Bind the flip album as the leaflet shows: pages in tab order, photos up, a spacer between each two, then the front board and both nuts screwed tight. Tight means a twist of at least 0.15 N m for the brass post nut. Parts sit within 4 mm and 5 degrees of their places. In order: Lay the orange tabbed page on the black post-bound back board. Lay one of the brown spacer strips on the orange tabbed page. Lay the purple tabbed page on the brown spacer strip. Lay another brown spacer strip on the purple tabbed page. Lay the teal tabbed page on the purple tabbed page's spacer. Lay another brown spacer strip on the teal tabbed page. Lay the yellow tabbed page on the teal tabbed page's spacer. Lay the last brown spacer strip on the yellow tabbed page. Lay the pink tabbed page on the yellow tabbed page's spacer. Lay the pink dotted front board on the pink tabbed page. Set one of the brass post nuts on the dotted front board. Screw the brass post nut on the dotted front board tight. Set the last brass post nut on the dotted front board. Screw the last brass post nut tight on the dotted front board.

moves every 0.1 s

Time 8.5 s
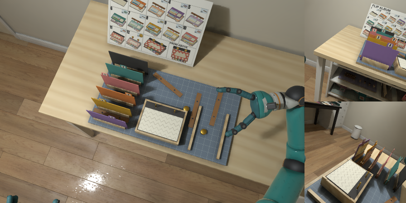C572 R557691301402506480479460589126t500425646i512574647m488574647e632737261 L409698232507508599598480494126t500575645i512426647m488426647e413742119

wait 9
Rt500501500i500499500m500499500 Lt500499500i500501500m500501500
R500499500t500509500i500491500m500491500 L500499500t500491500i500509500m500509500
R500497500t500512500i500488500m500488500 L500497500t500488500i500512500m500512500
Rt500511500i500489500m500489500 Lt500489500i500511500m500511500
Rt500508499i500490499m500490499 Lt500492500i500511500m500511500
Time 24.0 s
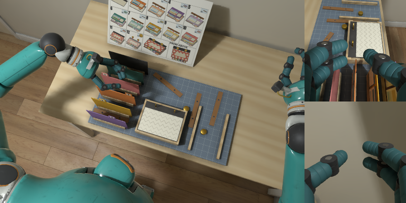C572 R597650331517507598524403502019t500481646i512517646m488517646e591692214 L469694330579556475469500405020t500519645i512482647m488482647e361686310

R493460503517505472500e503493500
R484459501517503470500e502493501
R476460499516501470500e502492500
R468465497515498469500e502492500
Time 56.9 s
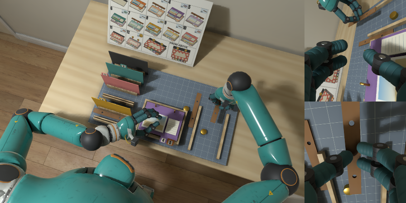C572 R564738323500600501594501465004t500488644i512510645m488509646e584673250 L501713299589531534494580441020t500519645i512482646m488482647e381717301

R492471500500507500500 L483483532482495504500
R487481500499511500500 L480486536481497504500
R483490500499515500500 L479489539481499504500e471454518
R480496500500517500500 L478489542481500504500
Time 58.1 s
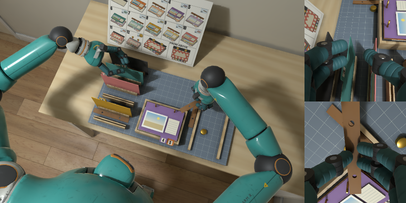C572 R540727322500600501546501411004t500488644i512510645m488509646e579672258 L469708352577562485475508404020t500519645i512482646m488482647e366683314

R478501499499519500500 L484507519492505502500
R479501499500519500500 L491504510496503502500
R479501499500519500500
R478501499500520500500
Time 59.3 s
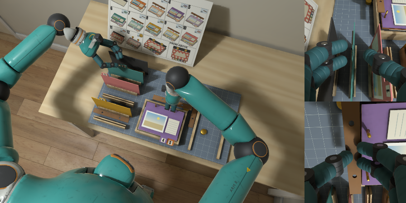C572 R515728321501600500471500404004t500488644i512510645m488509646e567677268 L464710357575562476470500405020t500519645i512482646m488482647e370683316

R498500500500501501500
hold
hold
R498501499 L501503500
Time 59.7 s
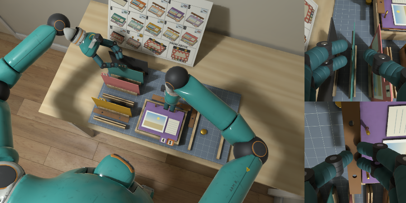C572 R515728321500600500470500405004t500488644i512510645m488509646e567677269 L464710357575562476470500405020t500519645i512482646m488482647e370683316

R495502497 L503507500
R491503495 L505513500
R489503494500499500500 L506517500500500499500
R488503493 L507518499
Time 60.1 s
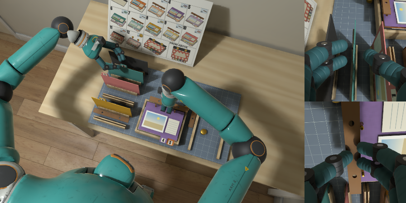C572 R512728320500600500470500405004t500488644i512510645m488509646e566678269 L466714357575562476469500405020t500519645i512482646m488482647e372686316

R489504494500499500500 L507517499
R493504496 L505512500
R498504499 L503508500
R500502500
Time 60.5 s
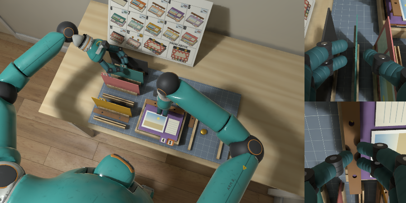C572 R508730318500600500471500404004t500488644i512510645m488509646e565679270 L468721357575561476469501405020t500519645i512482646m488482647e373689316

R500502500 L500502500
hold
hold
Lt500496500i500504500m500505500
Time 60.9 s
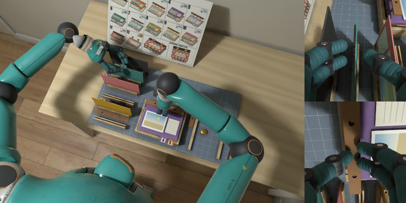C572 R508730318500600500471500404004t500488644i512510645m488509646e565679270 L468721357575561476469501405020t500519645i512482646m488482647e374689316

R501501500
R501501499 Lt500496500i500505500m500506500
R502502499 Lt500496500i500505500m500506500
R502503499 Lt500496500i500505500m500506500
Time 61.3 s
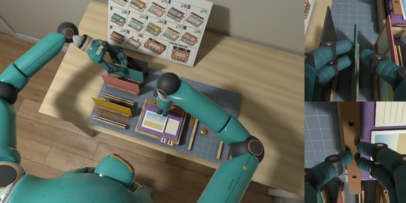C572 R509730318500600500471500404004t500488644i512510645m488509646e566679269 L468721357575561476470501405008t500514645i512488647m488489647e373689316

R502505499 Lt500496500i500505500m500506499
R501506499 Lt500496500i500505500m500506499
R500505500 Lt500496500i500505500m500504500
R500505500500499499500 Lt500498500i500504500m500503500
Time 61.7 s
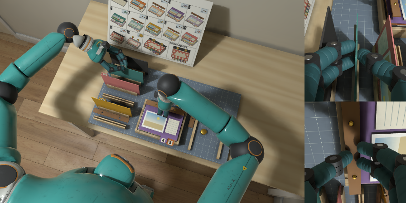C572 R509733317500600500471500404004t500488644i512510645m488509646e566680269 L468721357575561476470501405000t500510646i512493647m488494647e373689316

R500506500 Lt500491496i500506497m500507497
R500506500500500500500 Lt500482490i500513493m500514492
R500506500 Lt500475484i500519489m500520488
R500505500 Lt500476485i500518490m500519489
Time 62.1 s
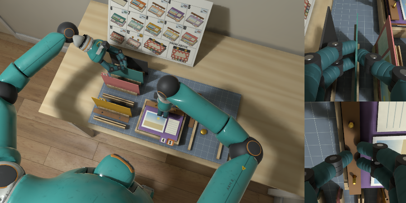C572 R509735317500600500472500404004t500488644i512510645m488509646e566682269 L468721357575561476470501405000t500508644i512495646m488495646e373689316

R500505500 Lt500476485i500518490
R500506500 Lt500476486m500519490
R500505500
R500504500
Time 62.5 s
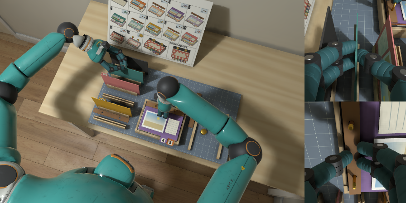C572 R509737317500600500472500404004t500488644i512510645m488509646e565683269 L468721357575561476470501405000t500508644i512495646m488495646e373689316

hold
hold
L500495500
Rt500501500i500501500m500501500 L501489500
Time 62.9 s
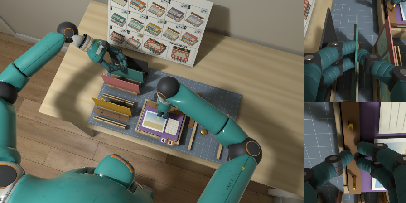C572 R509737317500600500472500404004t500488644i512510645m488508646e565683268 L469720357575561476470501405000t500508644i512495646m488495646e373689316

R500500500t500496501i500505501m500505501 L503480499
R500498500t500494501i500507501m500509501 L507474498501500499500
R500489500t500493501i500506501m500509501 L518470494
R501480500 L529471491502500500500
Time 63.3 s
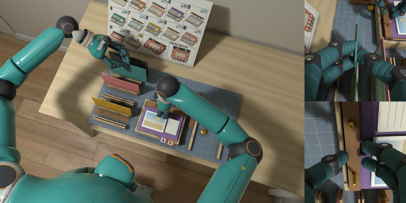C572 R509734317500600500472500404017t500482645i512516646m488516647e566682269 L474709355576561477470502405000t500508644i512495646m488495646e374685317

R507477498503500499500m500502500 L538472488503500500500
R514478497507499499500 L543473487503500499500
R524483494511498498500 L544474486503500499500e525486510
R533488492515498496500 L543474485503500499500e525485509
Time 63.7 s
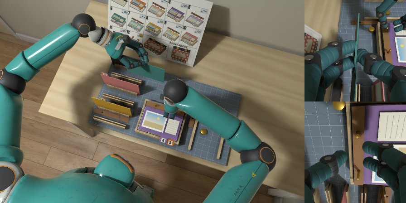C572 R515726316502600510473510404019t500481645i512517646m488518647e572677264 L490699350576561479469506405000t500508644i512495646m488495646e384679322

R537492491517498496500 L538477482504500498500e520488507
R538493492517497496500 L532483479507499497500
R539493491517497496500 L523490474510499496500
R539492491518498496500 L515496469512500496500
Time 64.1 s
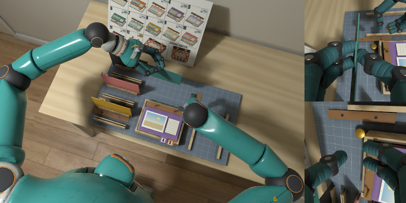C572 R534722313508592538479539410019t500481645i512517646m488518647e586674246 L505691339579560487471519406000t500508644i512495646m488495646e390676324

R539493491518498496500t500501500 L507504464514499495500
R538493491518497496500 L502509460516499494500
R538494491518497495500 L499512457517500493500m500520489
R538494491517497495500 L498513457517500493500
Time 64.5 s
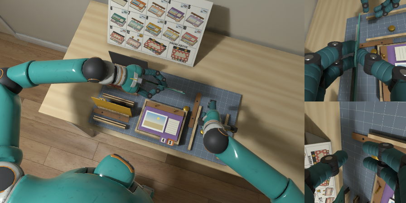C572 R550719309511578562485563424018t500482645i512517646m488518647e595669223 L505694322585553501474543414000t500508644i512495646m488495646e383678322

R535494492516498496500 L497514461518500494500
R529495494513498497500 L497514465518500494500
R520497496509498498500 L498516471517500494500
R512498497506499499500 L498518475517499494500
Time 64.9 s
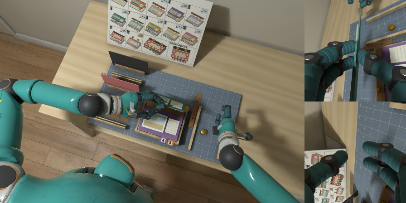C572 R561717307512566574490575435018t500482645i512517646m488518647e597661206 L504700307589543514480566428000t500508644i512495646m488495646e381690318

R505499499 L498519478518499494500
R502500500 L498519479518499493500
L497519480518499493500
L497519480518499494500
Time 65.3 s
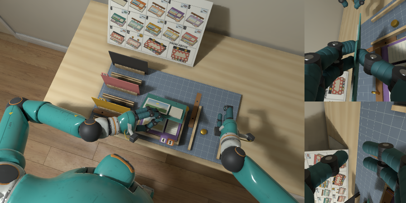C572 R562717307512565575490576436018t500482645i512517646m488518647e597660204 L503708298592528525488584447000t500508644i512495646m488495646e380709307

L497520482518499494500
L497521484518499494500
L497523487518499494500
L497523488518499494500
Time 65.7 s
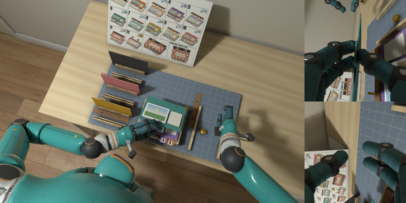C572 R562717307512565575490576436018t500482645i512517646m488518647e597660204 L502717292594512532498596471000t500508644i512495646m488495646e376724291

L497522489518499495500
L497520490516500495500
L497516492512500496500e492514466
L498510495508500498500
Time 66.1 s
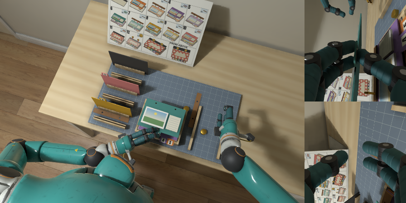C572 R562717307512565575490576436018t500482645i512517646m488518647e597660204 L500724288594499534504600492000t500508644i512495646m488495646e371733274

L499504498
L500502500
hold
hold
L500500500500499499500
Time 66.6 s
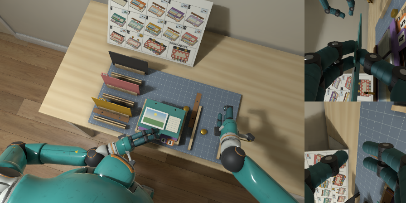C572 R562717307512565575490576436018t500482645i512517646m488518647e597660204 L500725288594498534505600493000t500508644i512495646m488495646e371734272

L500501500
L500503500
L500504501
L500506501500499499500
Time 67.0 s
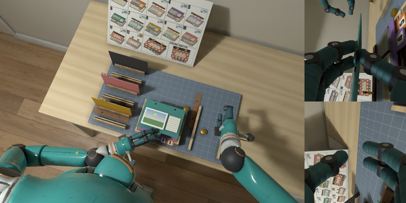C572 R562717307512565575490576436018t500482645i512517646m488518647e597660204 L500726288594497535506600494000t500508644i512495646m488495646e371735269

L501506501
L501505501
L500505501
L500506500
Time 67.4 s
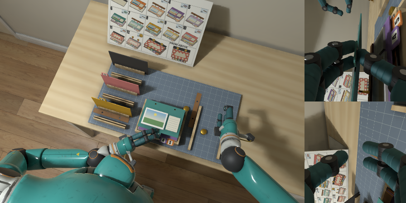C572 R562717307512565575490576436018t500482645i512517646m488518647e597660204 L501728289593496536506600494000t500508644i512495646m488495646e371736265

L500505500
L500505500
L500506500
L500506500
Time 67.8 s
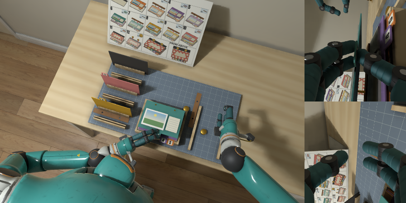C572 R562717307512565575490576436018t500482645i512517646m488518647e597660204 L501731289593496536506600494000t500508644i512495646m488495646e371737263

L499506500
L499505500
L500505500
hold
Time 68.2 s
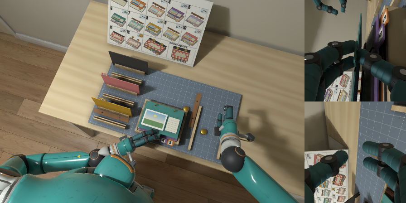C572 R562717307512565575490576436018t500482645i512517646m488518647e597660204 L501733289593496536506600494000t500508644i512495646m488495646e371738260

L500501500i500518491m500521488
L500500500
hold
hold
R495506505499498498500 Lt500488494i500509496m500511495
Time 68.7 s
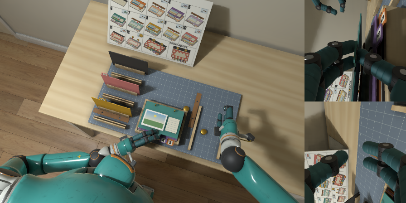C572 R562717308512565575490576436018t500482645i512517646m488518647e597660204 L501734289593496536506600494000t500508644i512494646m488495646e371738259

R490512511498495495500 Lt500501500i500501500m500501500
R485521520496492492500e499526529 L500501499t500501500i500499500m500499500
R480527526495489490500e496530537 L499501498t500502500i500497500m500497500
R480525525494487489500 L499504496500501500500t500503499i500496499m500496499
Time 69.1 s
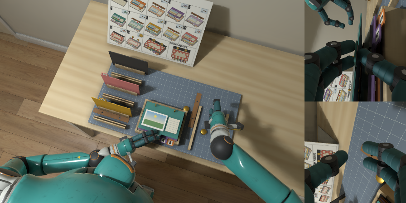C572 R554727317510568573508572431018t500482645i512517646m488518647e596671215 L500734288593496536506600494001t500511645i512492646m488493646e371738259

R484520519494487488500 L498506494500502500500t500508500i500491500m500489500
R490512512494487488500 L497506492500503500500t500509500i500491500
R494507507494487489500 L496506490500504500500t500507501
R497503504494487489500 L497504491500504500500
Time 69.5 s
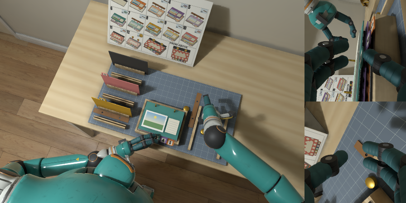C572 R551732321509573568534562430018t500482645i512517646m488518647e594675225 L499737284595496531506600493019t500520645i512483646m488483646e369738255

R497503503494486488500 L497502492499505500500m500498500
R498502503494486488500 L497498492499505500500
R498502503494487489500 L498493494498504500500t500499500
R498502502494487488500 L500481498494502502500e496484550
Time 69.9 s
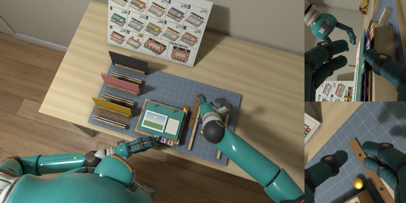C572 R550733322508577563558548434018t500482645i512517646m488518647e593672229 L498734281597497526505599490021t500520645i512483646m488482646e367737258

R499503502494487488500 L501472503489500505500e501475571
R499502503494487489500 L501469512486498507500e508471570
R498502503494487489500 L502469519485496508500e514472559
R498502503493487488500 L501473525485493508500e517474548
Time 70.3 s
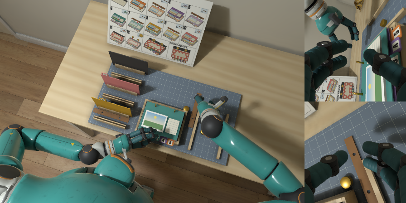C572 R549734323510581558577530444018t500482645i512517646m488518647e592670234 L499722287595513528496595470020t500519645i512483646m488482646e370725286

R498502503494487488500 L500478531485490508500e518477539
R497502503494487488500 L499482533485489508500e518479532
R497503503494487489500 L498484531486489508500e518480528
R496503504494488490500 L497483528487488508500e519480525
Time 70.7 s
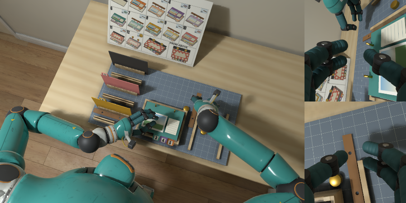C572 R548735325513584553591511459018t500482645i512517646m488518647e590668240 L498715301587531538491586449020t500519645i512483646m488482646e377716301

R496505505495490491500 L495484526486488508500e518480523
R493506508497492493500 L491484523485490507500e511479520
R491510511497495495500 L486487520484491506500e502478517
R489510513499497497500 L479487517483493505500
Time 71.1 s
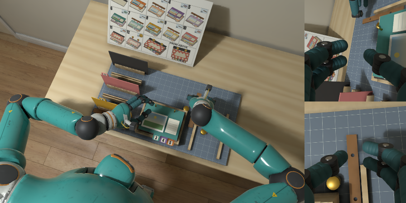C572 R545738328516585551595501468018t500482645i512517646m488518647e587669246 L494709310578547541491573432020t500519645i512483646m488482646e382707310

R488510513 L474488515482495504500
R491509510 L471490514482496503500
R495506507500500500500 L469490513481497502500
R498503503 L467492511481498502500
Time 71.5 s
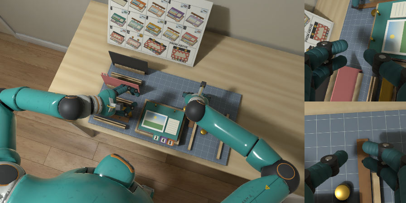C572 R542742332516585551595500470018t500482645i512517646m488518647e583672251 L480705316573562529493549413020t500519645i512483646m488482646e370696311

L466494509481500502500
L464499508482503502500
L462504507482506501500
L460509507483509500500
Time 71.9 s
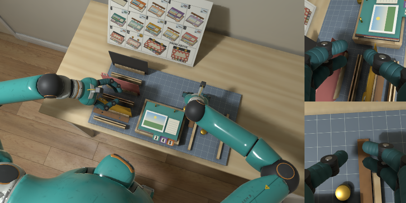C572 R541742332516585551595500470018t500482645i512517646m488518647e583673251 L464705320572569507487524404020t500519645i512483646m488482646e353686305

L460511507484511499500
L462511506484511499500
L466510505486510499500
L476507504490508499500
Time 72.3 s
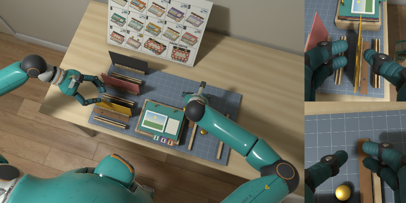C572 R541742332516585551595500470018t500482645i512517646m488518647e583673251 L448710322572567483473504404020t500519645i512483646m488482646e343684296

L485505503494505500500
L493503501497503501500
hold
L501500499500500500500
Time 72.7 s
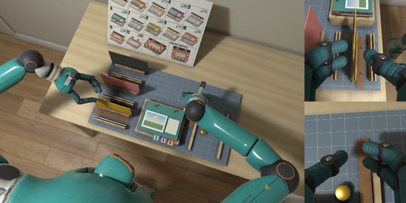C572 R541742332516585551595500470018t500482645i512517646m488518647e583673251 L445711323571567477469500405020t500519645i512483646m488482646e342685295

hold
L500500500
hold
R499501501
R499503501
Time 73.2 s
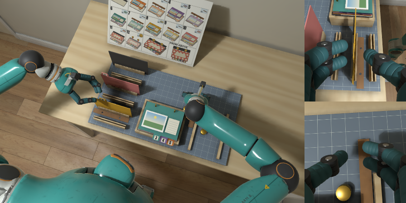C572 R541742333516585551595500470018t500482645i512517646m488518647e583673252 L446711323571567477470500405020t500519645i512483646m488482646e342685295

R499505500
R500505500
R500505500500500501500
R500506500
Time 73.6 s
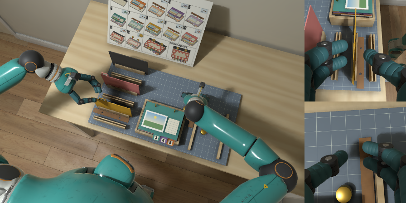C572 R541744333515585551595501470018t500482645i512517646m488518647e583674252 L446711323571567478470500405020t500519645i512483646m488482646e342685295

R499506500
R499505500e499500501
R499505500e499500501
R500505501e499502501
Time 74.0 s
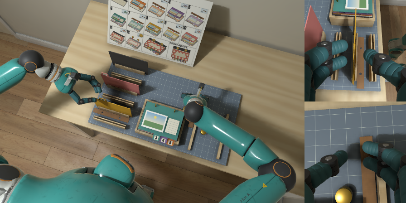C572 R541746333515585551595501470018t500482645i512517646m488518647e582675252 L446711323571567478470500405020t500519645i512483646m488482646e342685295

R500507500e500503500
R500505500
R500503500
R500503500
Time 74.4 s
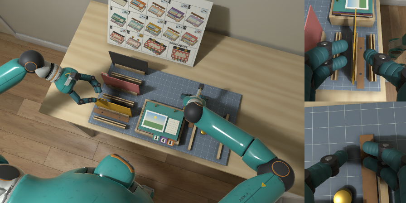C572 R541748333515585551595501470018t500482645i512517646m488518647e582676252 L446711323571567478470500405020t500519645i512483646m488482646e342685295

R500503500
R500500500
hold
hold
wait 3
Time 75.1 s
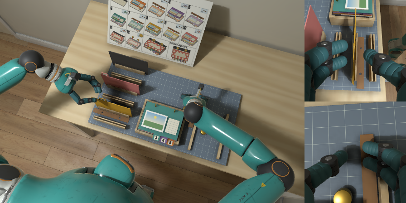C572 R541748333515585551595501470018t500482645i512517646m488517646e582676252 L446711323571567478470500405020t500519645i512483646m488482646e342685295

hold
R500501500
R500501501
R501501504
R502501507
R503501509
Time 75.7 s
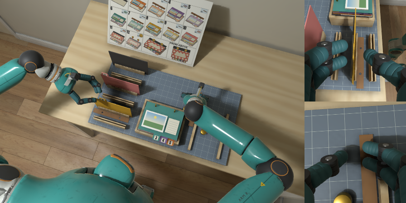C572 R541749335515585551595501470018t500482645i512517646m488517646e581676253 L446711323571567478470500405020t500519645i512483646m488482646e342685295

R503501510
R504501511
R503501510m500502501
R503498509
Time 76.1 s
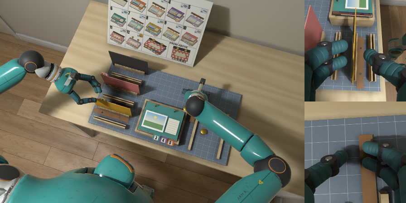C572 R542749339515585551595501470018t500482645i512517646m488517646e580676255 L446711323571567478470500405020t500519645i512483646m488482646e342685295

R502495507
R502492503497500501500
R502491498493500503500
R503492495488500504500m500499500
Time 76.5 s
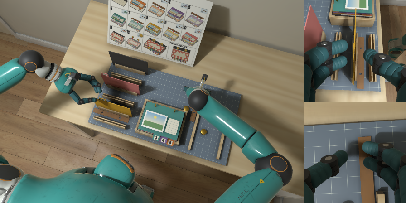C572 R543745339513589545595501470019t500482645i512517646m488518647e580674256 L446711323571567478470500405020t500519645i512483646m488482646e342685295

R503496492484500505500
R503498492482500506500
R503498492481500506500
R503497493481500505500
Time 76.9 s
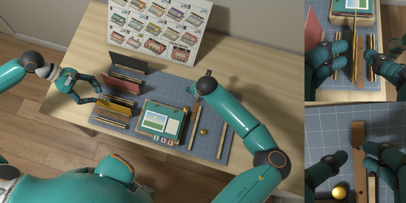C572 R545744335505598519595501470018t500482645i512517646m488517647e578670259 L446711323571567478470500405020t500519645i512483646m488482646e342685295

R503498493482500505500
R502499494486500504500
R501499496490500503500
hold
